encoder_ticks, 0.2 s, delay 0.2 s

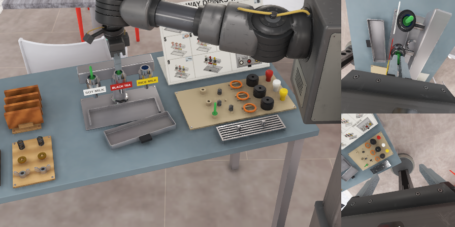R joints 145 -7 -133 103 -30 43 -158, 457 -7 447, 0 0 -100, 0 -100 0, 110. L joints 105 74 -124 75 -72 9 16, 420 669 211, 1 0 -100, 97 26 1, 7. Torso joints 868. Base. Camera -840 465 1131, 74 2 -67, 0 -100 -3
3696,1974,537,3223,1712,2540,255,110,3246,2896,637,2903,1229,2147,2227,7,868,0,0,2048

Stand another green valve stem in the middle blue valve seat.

3696,1974,536,3223,1712,2540,255,110,3245,2896,637,2904,1230,2146,2227,22,868,0,0,2048
